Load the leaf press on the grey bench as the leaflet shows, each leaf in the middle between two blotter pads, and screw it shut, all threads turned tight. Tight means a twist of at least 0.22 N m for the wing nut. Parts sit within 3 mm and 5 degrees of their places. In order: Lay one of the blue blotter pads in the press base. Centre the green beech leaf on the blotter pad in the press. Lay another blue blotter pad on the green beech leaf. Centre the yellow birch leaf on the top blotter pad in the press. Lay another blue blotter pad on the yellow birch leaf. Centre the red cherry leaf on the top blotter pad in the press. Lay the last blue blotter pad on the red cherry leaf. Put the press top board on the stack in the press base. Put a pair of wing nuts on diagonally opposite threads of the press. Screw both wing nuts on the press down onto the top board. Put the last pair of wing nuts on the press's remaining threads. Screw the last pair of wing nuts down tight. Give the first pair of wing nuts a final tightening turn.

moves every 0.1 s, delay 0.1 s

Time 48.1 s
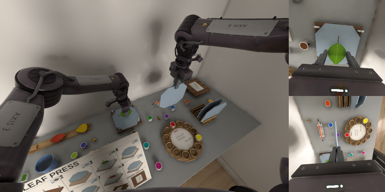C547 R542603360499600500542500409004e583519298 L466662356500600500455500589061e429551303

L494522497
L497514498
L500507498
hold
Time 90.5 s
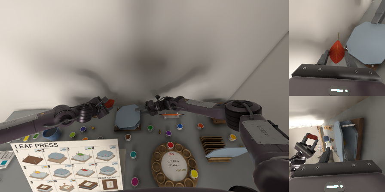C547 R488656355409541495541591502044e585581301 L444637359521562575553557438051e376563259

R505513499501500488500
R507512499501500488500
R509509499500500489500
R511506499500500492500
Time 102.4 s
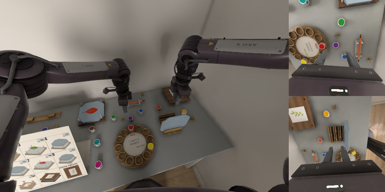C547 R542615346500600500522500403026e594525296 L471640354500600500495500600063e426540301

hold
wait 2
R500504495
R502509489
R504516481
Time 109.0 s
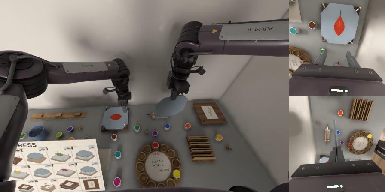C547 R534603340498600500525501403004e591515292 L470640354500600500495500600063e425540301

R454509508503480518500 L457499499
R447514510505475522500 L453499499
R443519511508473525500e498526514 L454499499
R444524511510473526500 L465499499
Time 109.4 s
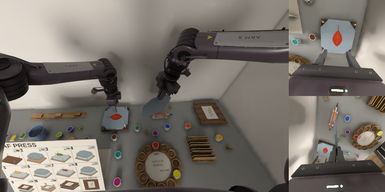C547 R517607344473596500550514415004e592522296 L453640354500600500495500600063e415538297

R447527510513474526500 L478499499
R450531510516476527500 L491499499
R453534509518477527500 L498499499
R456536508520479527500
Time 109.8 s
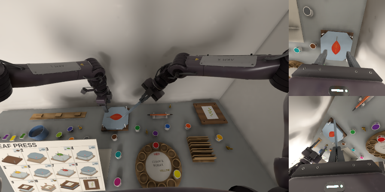C547 R493619349439579498567550445004e591537302 L443640354500600500496500600063e409538294

R459537508522482526500
R463536506522485525500
R469533505520488522500
R479525503515492516500
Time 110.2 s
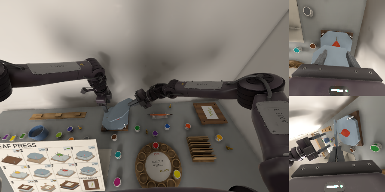C547 R474635353414551496551585483004e583560307 L442640354500600500495500600063e409538294

R488516500510495510500
R495506499506498505500
hold
R500499499
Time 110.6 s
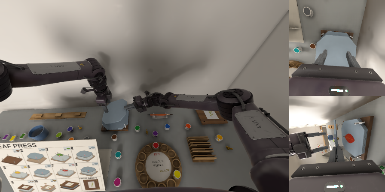C547 R468643354407536496536593502004e577573306 L443640354500600500495500600063e409538294

hold
hold
R501499499
hold
hold
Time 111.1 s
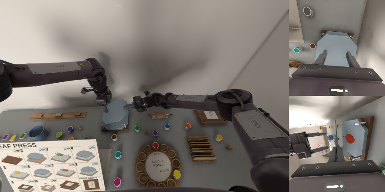C547 R468643354407536496536593502004e577573306 L443640354500600500495500600063e409538294

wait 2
R501499500500500501500 L501499499
hold
R501499499 L501499498
R501499498500500500500 L501499498
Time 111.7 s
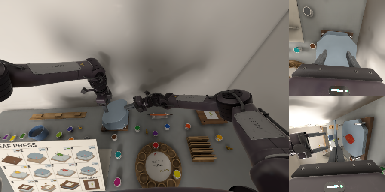C547 R468643354407535496535593502004e577574306 L443640354500600500495500600063e409538294

hold
hold
R500503499
R498509499
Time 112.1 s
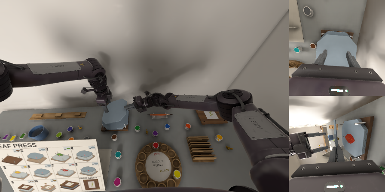C547 R468643354407536496536593502004e577574306 L443640354500600500495500600063e409538294

R496515498
R495518498
R495515498
R496510498
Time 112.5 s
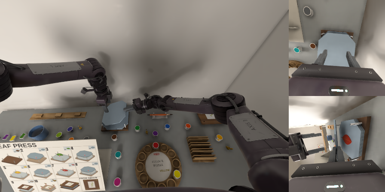C547 R467650354407536496536593502004e573578306 L443640354500600500495500600063e409538294

R497506498
R498503498500500500540
hold
hold
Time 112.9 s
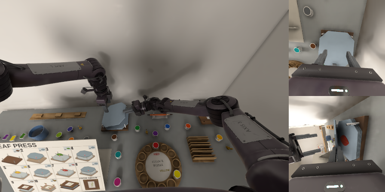C547 R465653354407536496536593502004e570581305 L443640354500600500495500600063e409538294

hold
hold
hold
R501499499
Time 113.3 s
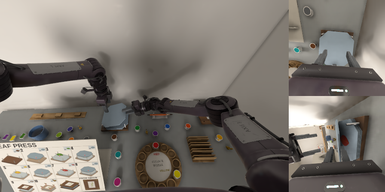C547 R465653354407536496536593502031e570581305 L443640354500600500495500600063e409538294

hold
R501500499
R501502499500500497500
R501505499500500495500
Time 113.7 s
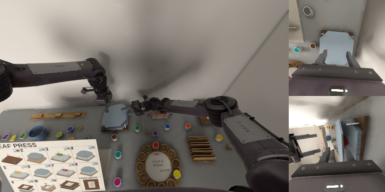C547 R465654354407536496536593501044e570581305 L443640354500600500495500600063e409538294

R502509499501500492500
R503513499501499489500
R504513499501499487500e486486507
R507511499500500487500
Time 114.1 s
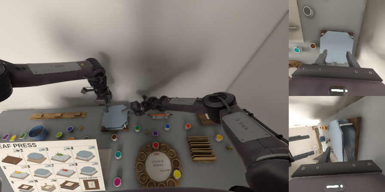C547 R466659354413549495549587503044e568578307 L443640354500600500495500600063e409538294

R510509499500501490500
R511506499501500493500
R510503499500500495500
R508501499
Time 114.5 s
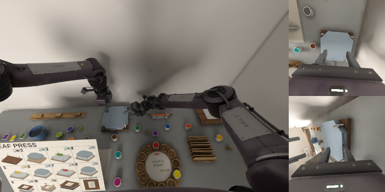C547 R470663354420560496560580503044e566572309 L443640354500600500495500600063e409538294

R504500499500500499500
hold
R500499498
hold
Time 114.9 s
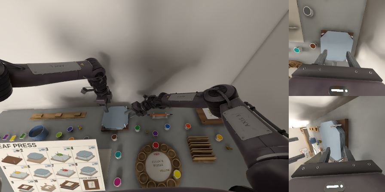C547 R471663354421562496562579503044e567571309 L443640354500600500495500600063e409538294

hold
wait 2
R502494499 L504499499500492500500
R504489500500500499500 L508498499500483500487
R510481501499501496500 L515496498500470499500
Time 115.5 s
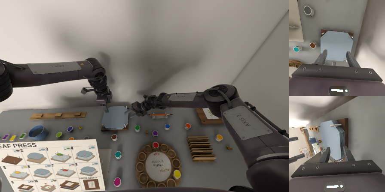C547 R471662354421562496562579503044e567571309 L443640354500600500491500600063e410538294

R518475502498504493506 L520495499500459499500
R530474505495509487500 L522495499500451499500
R540477508492513482500 L524495498500448499500
R548480511490518477500e508467499 L524495498500446499500
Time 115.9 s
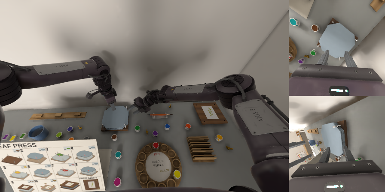C547 R479653356429570499570571495044e573559310 L451638354502600500437501578050e411542296

R553483512490523474500e501469499 L524495499499446499500e515503507
R555483513491525473500e494469499 L524495499499446498500e515499507
R556483513493527473500e487472500 L524495499499446498500e515499506
R555482513497528473500e485481501 L524495499499446498500e516499506
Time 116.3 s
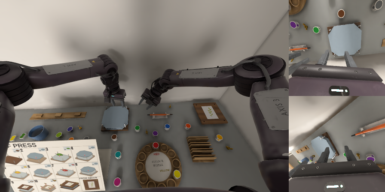C547 R501645362460591505584539462050e576544309 L461636354503600501400503508050e415544298

R556481513499528473500e483488502 L524495499498446498500e517501506
R557481512501529474500e478489502 L524495499498446498500e518501507
R555480512504529475500 L524495499498446498500e518502506
R552480512507527476500 L524495499498446498500e517500505
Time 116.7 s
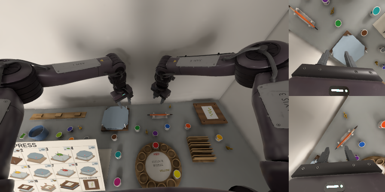C547 R525637368501599512568508427050e571536309 L472635354505600502427505432050e421544300

R547481510508524478500 L523495498497446497500e518500505
R535485507507518484500 L522495498497449497500e516500504
R522490504505511489500 L520496499497454498500e517501504
R511495501502505494500e486501501 L516496499498465498500e514500503
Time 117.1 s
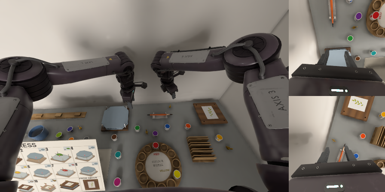C547 R545630373536592516540500408050e563533309 L482633354507600502498503400050e427543302

R504498499 L510497498499477499500e510500502
L504499498500489500500
L500499499500497500500
L499499499
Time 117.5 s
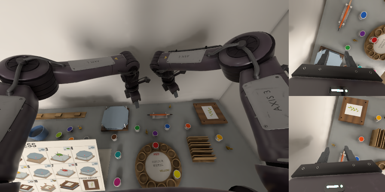C547 R548628373541590515536500407050e560533309 L487632354507600503535500406050e430543303

hold
hold
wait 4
R500500498 L499500498
hold
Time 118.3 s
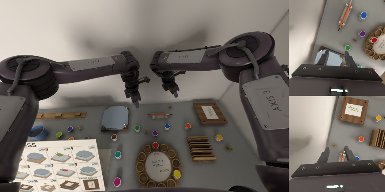C547 R548628373541590516536500407050e560533309 L487632354508600503535500406050e430543303

hold
hold
R500499498 B501497497
B504488488
B507475476
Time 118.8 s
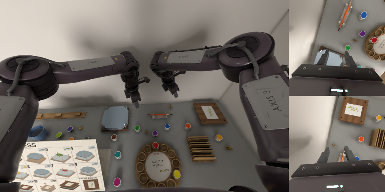C547 R548629373541590516536500407050e560533309 L487632354508600503535500406050e430543303

B510463464
B512453455
B513447449
B513445447
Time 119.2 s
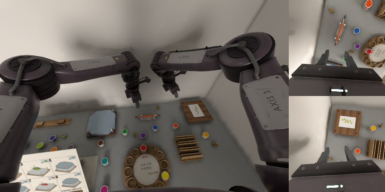C547 R550629373541590515536500407050e562533309 L489632354508600503535500406050e433543303

B513447449
B512452454
B510460461
B508471471
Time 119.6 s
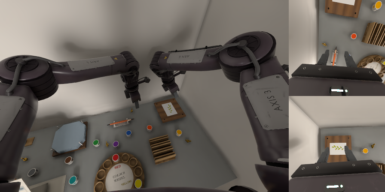C547 R547629373541590515536500407050e559533309 L487632354507600503535500406050e428543302

B505484483
hold
hold
hold
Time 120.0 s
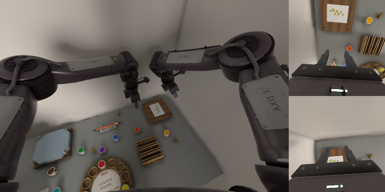C547 R546629373540590515536500407050e557533308 L486632354507600503535500406050e426543301

hold
hold
hold
hold
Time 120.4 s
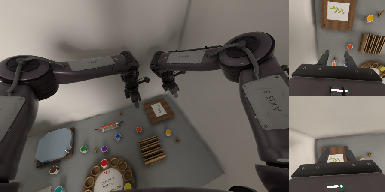C547 R548628373541590516536500407050e561533310 L488632354508600503536500407050e431543303

hold
hold
hold
R500500498 L500501499
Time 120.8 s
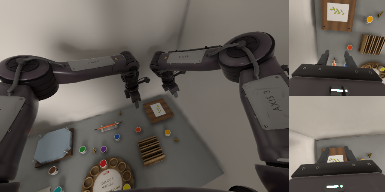C547 R548629373541590515536500407050e560533309 L487632354508600503535500406050e429543302

R501506499e496510501 L500506499e504508501
R501513499e496518501 L500513498e503515501
R500520498e496524501 L500519498e503521501
R499524499e496527502 L500524499e504525501
